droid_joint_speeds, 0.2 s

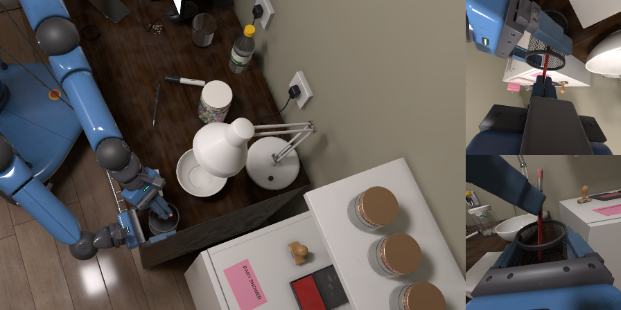R joints 18 36 34 97 -64 70, 744 -223 73, 71 70 -5, 70 -71 0, 81. L joints -38 56 37 -22 -50 -149, 737 -224 142, 70 -19 -68, 26 97 0, 6. Torso joints 580. Camera 820 -470 1384, 1 35 -94, 91 39 16

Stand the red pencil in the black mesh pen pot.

[0.00, 0.00, 0.00, 0.00, 0.00, 0.00, 0.20, 0.00, 0.00, 0.00, 0.00, 0.00, 0.00, 0.81, 0.000]
